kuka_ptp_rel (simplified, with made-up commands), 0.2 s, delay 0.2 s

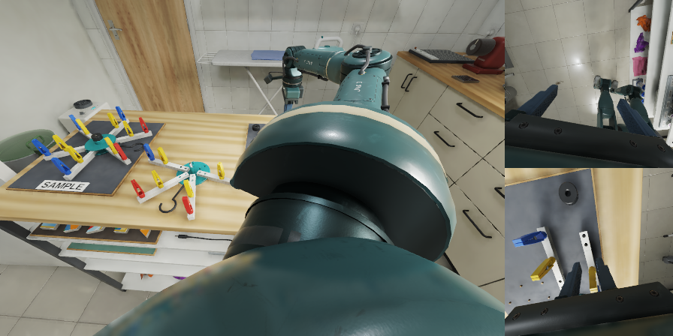R joints 60 98 -74 54 -79 81 -69, 236 -761 71, 1 -1 -100, 42 -91 1, 28. L joints 127 85 -111 136 -77 99 -129, 292 319 165, 0 0 -100, 0 -100 0, 110. Torso joints 407. Base. Head -65 45. Camera 64 -74 458, 30 -64 -70, -90 -43 0

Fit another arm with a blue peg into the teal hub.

R: PTP_REL {A1 -1.12, A2 -0.78, A3 -1.90, A4 -0.55, A5 1.89, A6 -2.42, A7 -0.42}
L: PTP_REL {A1 0.01, A2 0.05, A3 0.01, A4 0.02, A5 -0.01, A6 0.02, A7 -0.02}
